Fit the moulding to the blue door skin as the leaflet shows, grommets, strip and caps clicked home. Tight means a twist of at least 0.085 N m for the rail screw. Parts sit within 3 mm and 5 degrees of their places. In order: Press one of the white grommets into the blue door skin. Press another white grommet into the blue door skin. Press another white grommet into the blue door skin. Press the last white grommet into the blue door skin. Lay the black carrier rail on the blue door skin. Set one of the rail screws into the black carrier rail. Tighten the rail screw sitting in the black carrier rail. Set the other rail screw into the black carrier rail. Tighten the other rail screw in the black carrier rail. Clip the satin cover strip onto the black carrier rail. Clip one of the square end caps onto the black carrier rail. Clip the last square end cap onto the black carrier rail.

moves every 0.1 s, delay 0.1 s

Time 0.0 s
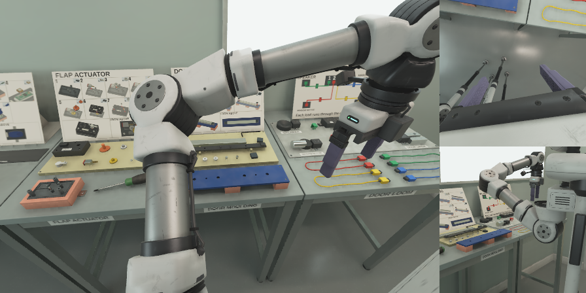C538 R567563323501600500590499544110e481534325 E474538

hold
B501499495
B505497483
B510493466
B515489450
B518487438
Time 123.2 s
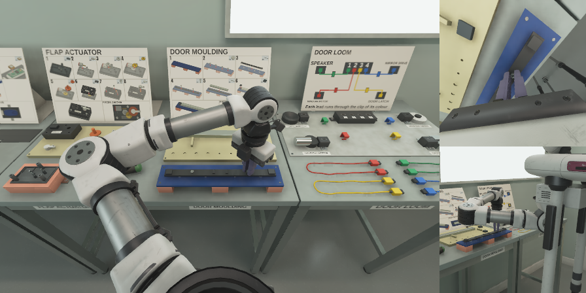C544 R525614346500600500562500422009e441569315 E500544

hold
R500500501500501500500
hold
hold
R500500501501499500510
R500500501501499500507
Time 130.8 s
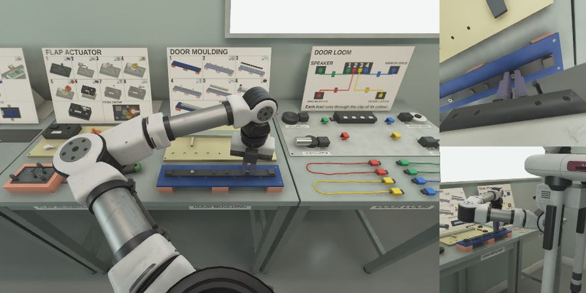C544 R525614347500600500596500471009e441566314 E500544

R500500500500515500500
hold
hold
R499500500500515500500
R499500500499529500500
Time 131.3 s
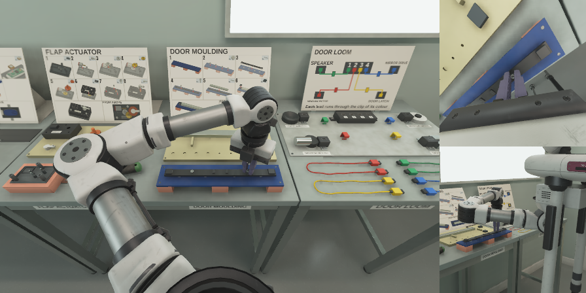C544 R525614347500600500587500450009e441567314 E500544

R499500500500537500500
R499500500500535500500
R499500500500524500500
hold
hold
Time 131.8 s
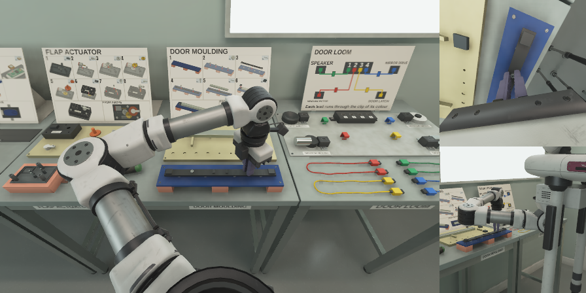C544 R525614346501600500551499414009e441569315 E500544

hold
R500500501500500500510
R500500501500500500508
hold
hold
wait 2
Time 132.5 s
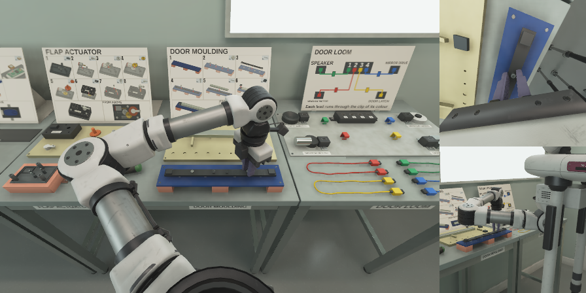C544 R525614347501600500551499414017e441570315 E500544

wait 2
R499492502
R496486505500497500524
R492487513501484501500
R487494521500468501500
R483498529500456500500
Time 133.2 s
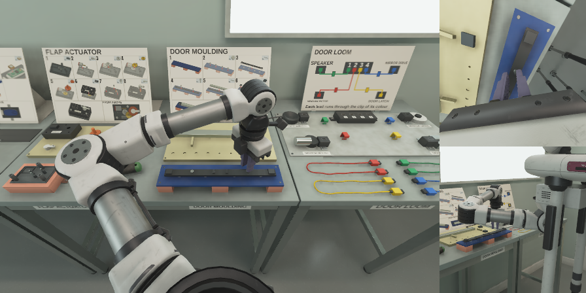C544 R524610349500600500558500418017e441567314 E500544

R479499533500451500500
R478500536501450500500
R478500536500450500500
R478500536500450500500
R478500536500450501500
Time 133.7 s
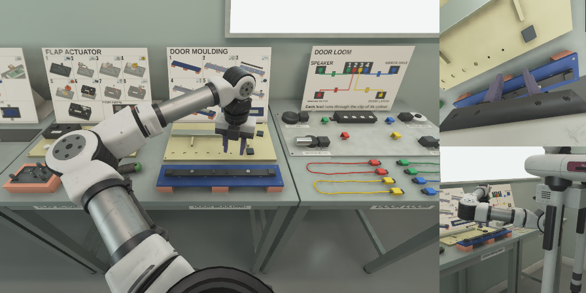C544 R514609365500600500599500486041e440563313 E500544

R478500537501450501500
R478500536501450501500
R478500536501450500500
R478500536500450500500
R478500536500450500500
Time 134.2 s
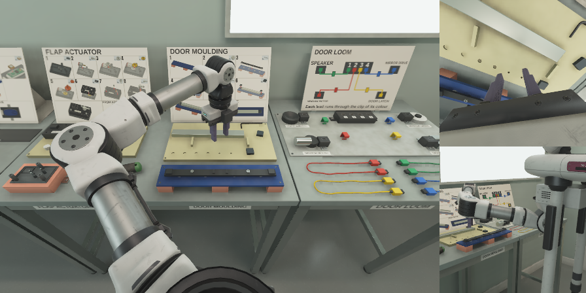C544 R502609384500600500574500567041e443560315 E500544

R480500534500452501500
R484501526501459501500
R490503517501468501500
R493509511501482500500
R495513509500493500500
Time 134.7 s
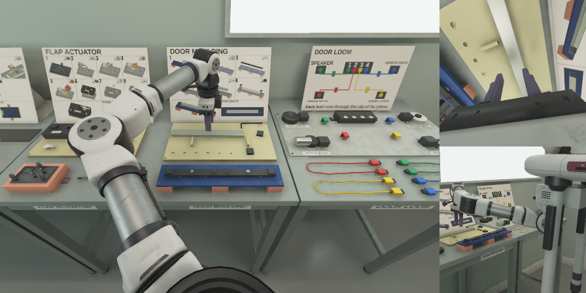C544 R493610398500600500508500600041e448559319 E500544

R497512506
R499507502
hold
hold
hold
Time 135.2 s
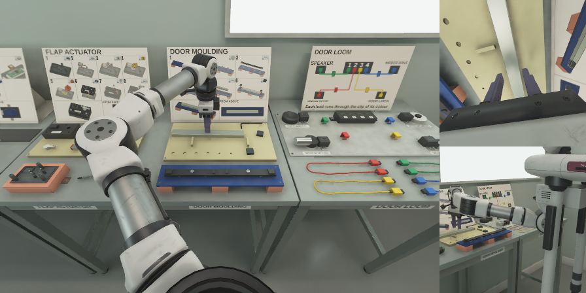C544 R492614401500600500501500600041e449561321 E500544

hold
R500500500
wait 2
R500505500500501500500
R500510501
R500513501500501500500
R500512501
R500511500
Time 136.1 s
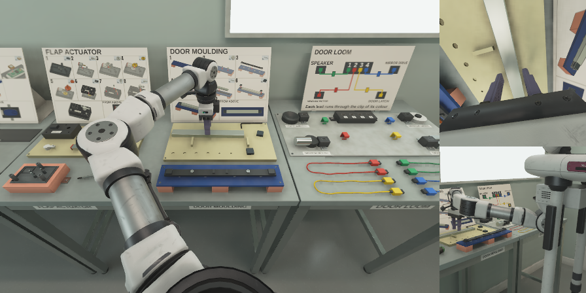C544 R492617401500600500503500600041e449563321 E500544

R500511500
R500508500
R500505500
hold
hold
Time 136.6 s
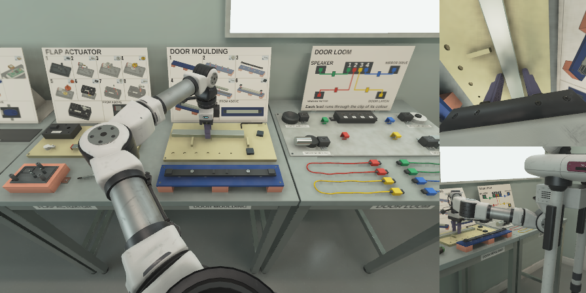C544 R492622401500600500503500600041e449565321 E500544

R500500500500500500460
hold
hold
hold
hold
hold
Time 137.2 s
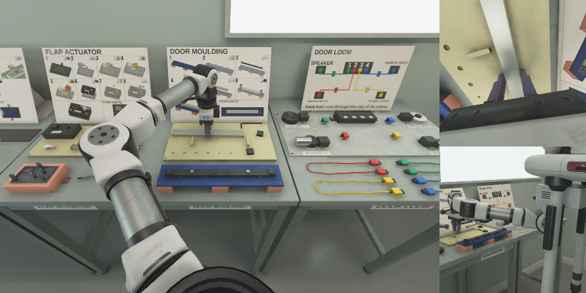C544 R492622401500600500503500600031e449565321 E500544

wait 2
R500492500
R500483499
R501474495
R502471489
R505474479e489489489
R507481469e484492485
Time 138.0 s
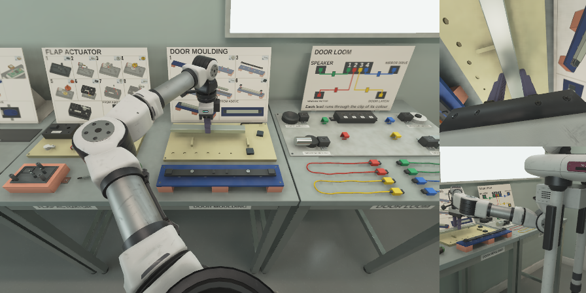C544 R492613399500600500503500600031e448561319 E500544

R509490459500499500500e479496481
R510496452e477497478
R511499448e477496476
R511500448499499500500
R511500448
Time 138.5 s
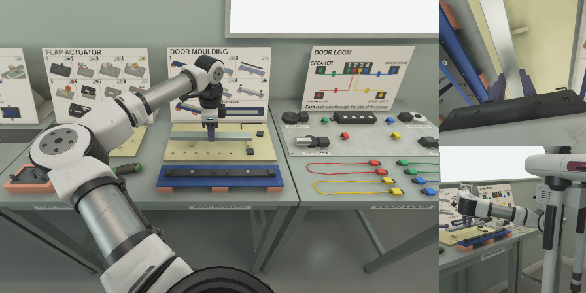C544 R497608378500600501502499600031e438558309 E500544

R511500449
R511500451
R510500455499499500500
R508502464
R506504474
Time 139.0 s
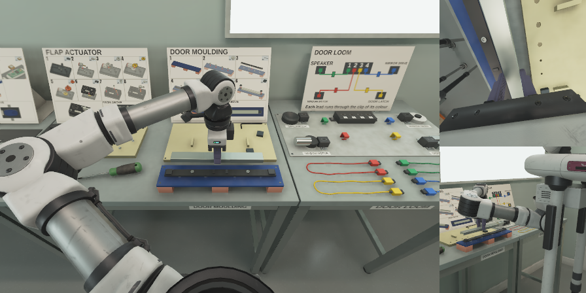C544 R502608354500600500500500600031e430556299 E500544

R503504486
R501503494
R501502499
hold
hold
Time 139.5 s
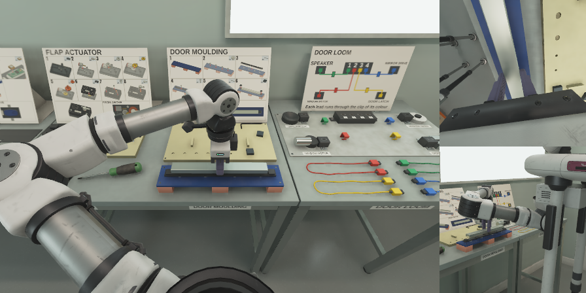C544 R504610347500600500500500600031e428556296 E500544

hold
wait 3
R501503500
R501506500
R501509500
R500508500
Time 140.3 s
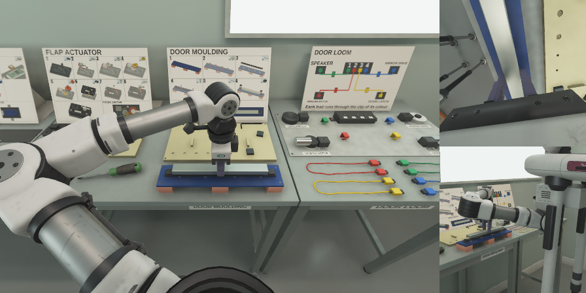C544 R504612347500600500500500600031e428557297 E500544

R500506499
R500504499
hold
hold
hold
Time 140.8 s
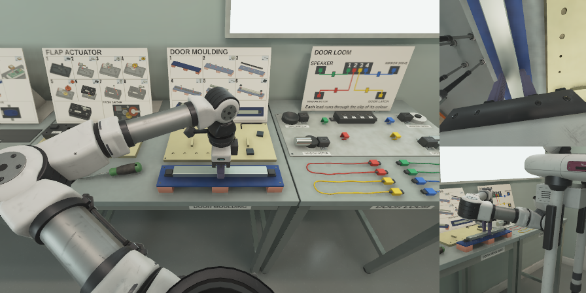C544 R504614346500600500500500600031e428558297 E500544

R500502500
R500505500
R500508500
R500510500
R500512500
R500514500
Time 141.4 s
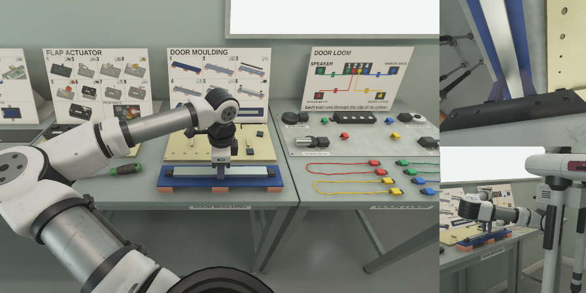C544 R504615347500600500500500600031e428558297 E500544

hold
hold
R500511500
R500507500
R500503500
R500499500
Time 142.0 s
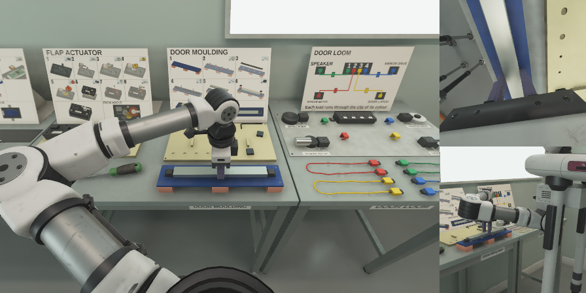C544 R504615347500600500500500600031e428558297 E500544

R500498500
R500497500
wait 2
R500499500
R500500500500500500510
R500501500500500500508
hold
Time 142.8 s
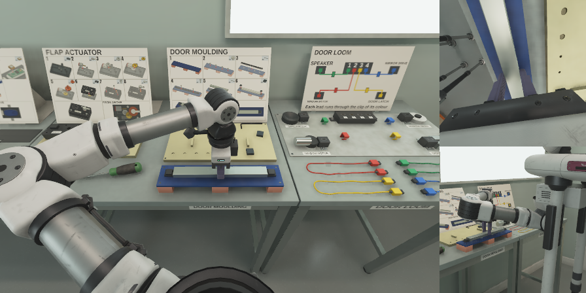C544 R504614346500600500500500600031e428558296 E500544

hold
hold
R500500500
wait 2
R501491501
R503483503500503500497
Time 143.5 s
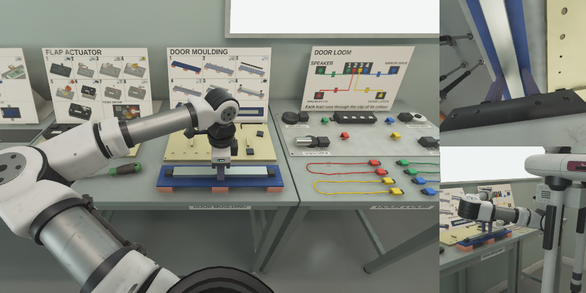C544 R504615347500600500500500600039e428558297 E500544

R510483511500516500500
R518490520500531500500
R527496530499544500500
R531499535500551500500
R533500537500555500500
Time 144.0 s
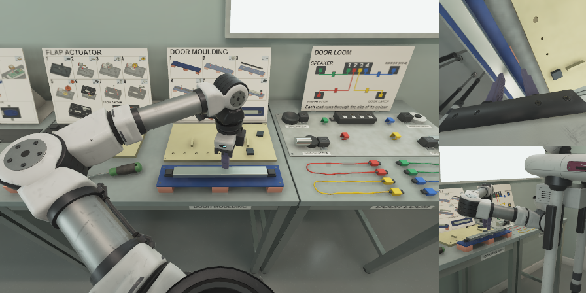C544 R511609354500600500536500593036e434558305 E500544

R533500537500555500500
R531501534500554500500
R527502530500550499500
R519504522501539499500
R513507515501525499500
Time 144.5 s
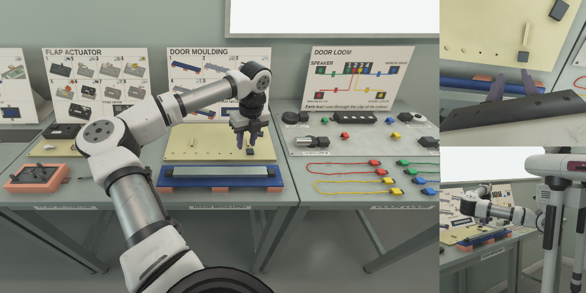C544 R526609371500600499596500527036e451562322 E500544

R509514510501512500500
R506518507
R503515504
R501508502
hold
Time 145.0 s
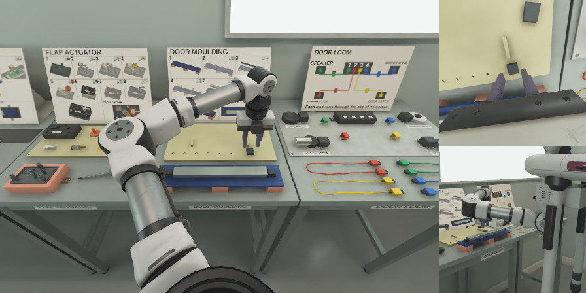C544 R531615376500600500600500504036e456566326 E500544

hold
hold
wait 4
R500507500500501500500
R499513500
R499517500
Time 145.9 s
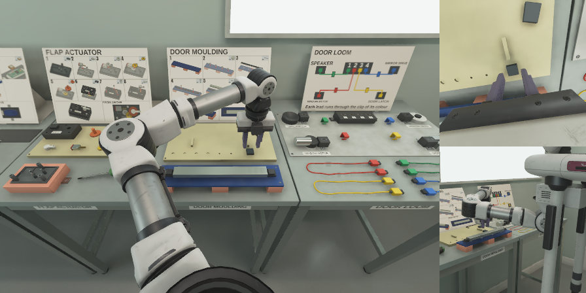C544 R531616377500600500600500504036e456566326 E500544

R499514500
R500511500
R500506500
hold
R500501500
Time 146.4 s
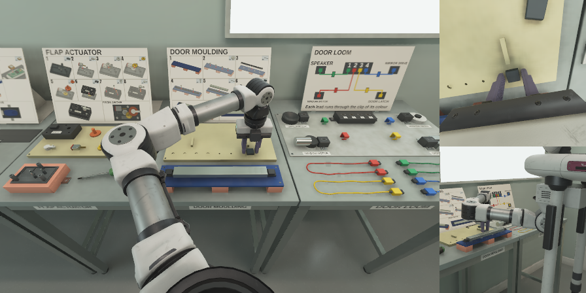C544 R531623377500600500600500504036e455569326 E500544

R500500500500500500465
hold
hold
hold
hold
hold
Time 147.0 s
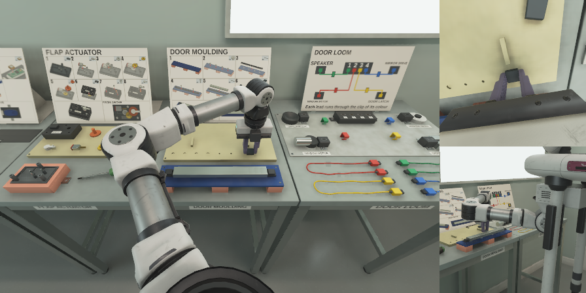C544 R531623376500600500600500504026e455569326 E500544

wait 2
R500491500
R499481500
R495471498
R488469494500498500500
R479472490500489500500
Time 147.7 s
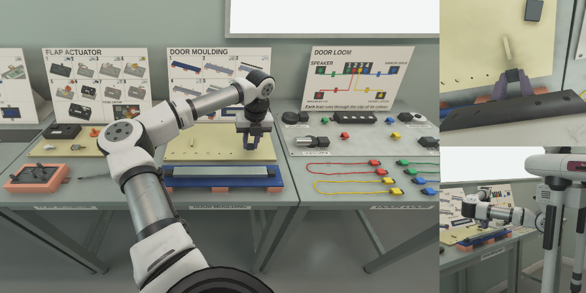C544 R529615376500600500600500504025e455566325 E500544

R472481487499479500500
R461490483499470500500e470497476
R452497478499465500500
R447499475500463500500
R446499475500463501500
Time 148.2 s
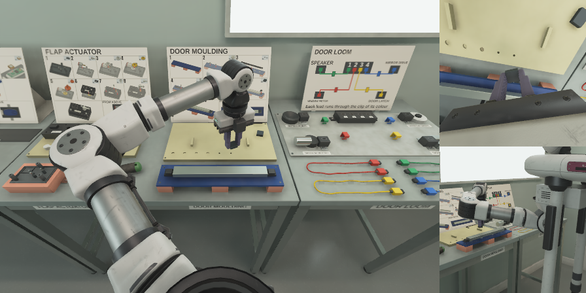C544 R511607368501600500589499547025e442562314 E500544

R446500476500464501500
R446501476499464500500
R446500475499465500500
R447500475499465500500
R448500476500465501500
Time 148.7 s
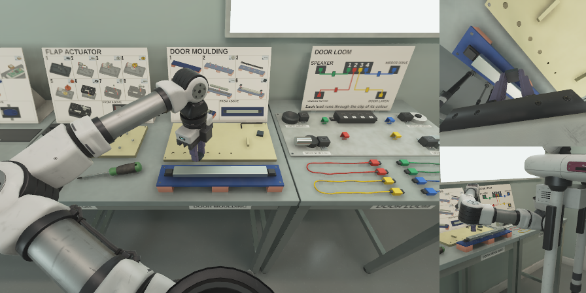C544 R484607355501600500544500590025e424561291 E500544

R452500478500467501500
R463501483500475501500
R475503489499483500500
R487504495499491500500
R494504498
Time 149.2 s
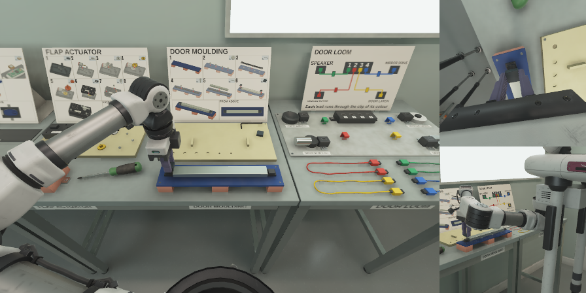C544 R465608347500600500501500600025e417560271 E500544

hold
hold
hold
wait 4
R501504501
R501507501
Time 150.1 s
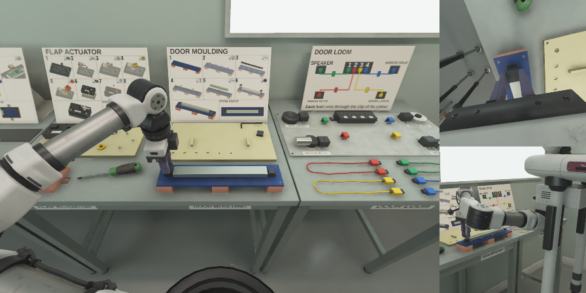C544 R464609346500600500500500600025e416560270 E500544

R501509501
R500509500
R500509500
R500508500
R500508500
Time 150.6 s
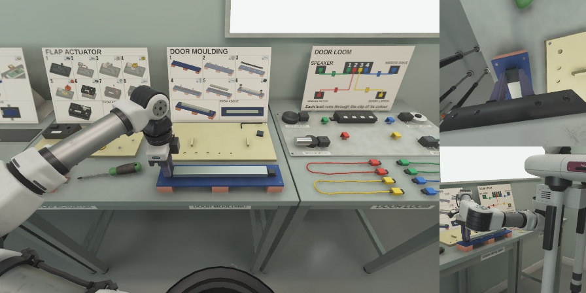C544 R465613347500600500500500600025e416562270 E500544

R500509500
hold
hold
R501504500
R501501500
R501499500
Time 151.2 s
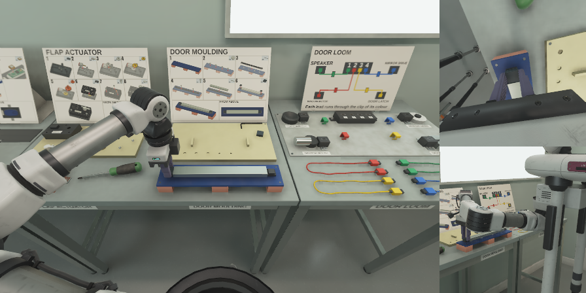C544 R465613347500600500500500600025e416563270 E500544

R500498500500500500500
hold
hold
R501499500
R501500500500500500510
R501501500500500500508
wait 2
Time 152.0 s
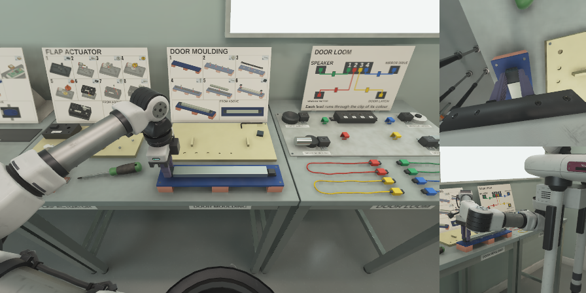C544 R465613347500600501500499600028e416563270 E500544

hold
R499500500
hold
hold
hold
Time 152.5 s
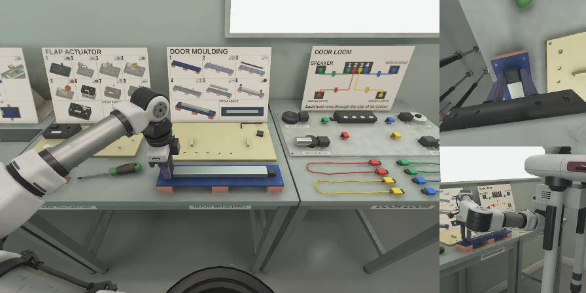C544 R465614347500600500500500600033e416563270 E500544

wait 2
R502491501
R506484504
R518484513500502500500
R531492522499503500500
R542497529499504500500
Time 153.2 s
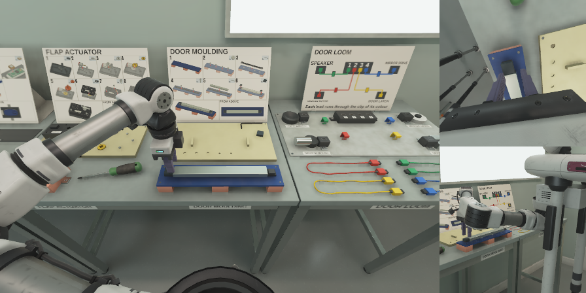C544 R469609350500600500501500600033e417560273 E500544

R546500532500505500500
R548500533501505500500e525500550
R547500533501505500500
R548500533500505500500
R547500533500505500500
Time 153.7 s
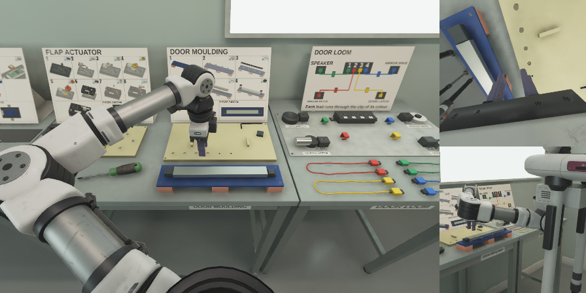C544 R492609366500600500509500600033e429559298 E500544

R548500533501505500500
R547500533501505500500
R548500533501505500500
R548500533500505500500
R547500533500505500500
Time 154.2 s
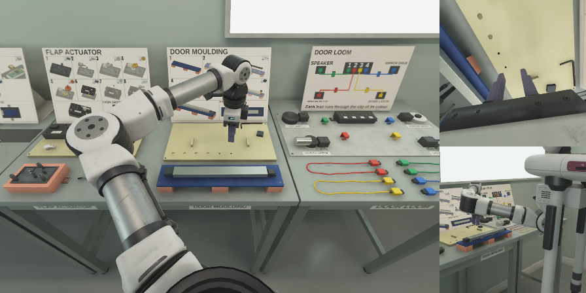C544 R516608382500600500518500598033e448558319 E500544

R546500532501505499500
R544500531501504499500
R540501528501504500500
R532504522501504500500
R523508516
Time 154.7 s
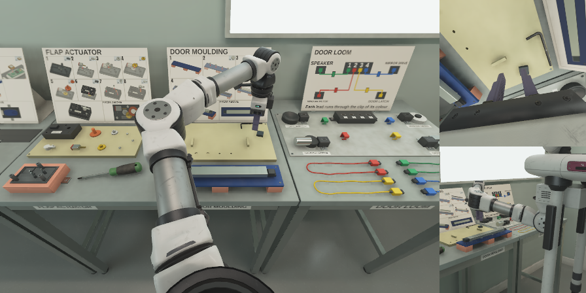C544 R538609397500600499526501597033e473559333 E500544

R513514511
R508518507
R503515503500500500500
R502508501
hold
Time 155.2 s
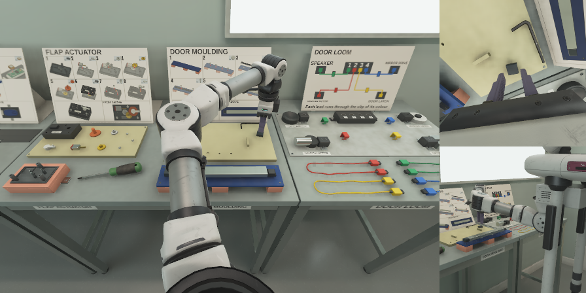C544 R544615401500600500527500596033e481562336 E500544

hold
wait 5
R499507500
R498513500
R498517500
R499515500
